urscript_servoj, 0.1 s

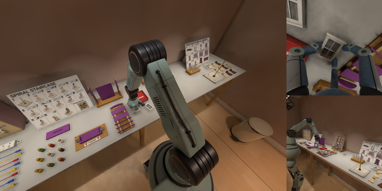R joints -3 43 110 -1 23 -91, 463 25 17, 0 0 -100, -7 100 0, 54, tips 0 -44 146, 26 16 146, -26 16 146. Torso joints 318. Base. Camera 35 173 745, 55 -31 -78, -49 -87 0
servoj([-0.0523, 0.7509, 1.9156, -0.0130, 0.3984, -1.5818])
rq_move(158)
set_thumb([0.000, -0.044, 0.146])
set_index([0.026, 0.016, 0.146])
set_middle([-0.026, 0.016, 0.146])
set_torso([0.318])
set_base([0.000, 0.000, 0.0000])

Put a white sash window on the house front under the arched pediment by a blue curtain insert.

servoj([-0.0524, 0.7338, 1.9210, -0.0129, 0.4099, -1.5818])
rq_move(186)
set_thumb([0.000, -0.036, 0.145])
set_index([0.025, 0.013, 0.144])
set_middle([-0.024, 0.011, 0.144])
